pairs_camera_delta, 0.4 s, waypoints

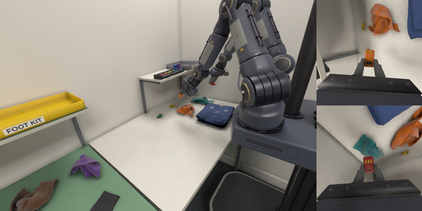R 444 -196 1193, -15 66 74, -92 18 -34, 27. L 158 -68 967, -33 48 81, 48 83 -30, 27. Base. Camera 563, -9 -91 -41

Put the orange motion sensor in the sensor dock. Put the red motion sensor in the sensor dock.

R: position x=-52 y=-46 z=-37 rotation rx=+6.0 ry=-9.1 rz=+0.2 grip=-27 | L: position x=-10 y=-70 z=-26 rotation rx=-7.0 ry=+6.6 rz=+25.8 grip=-26
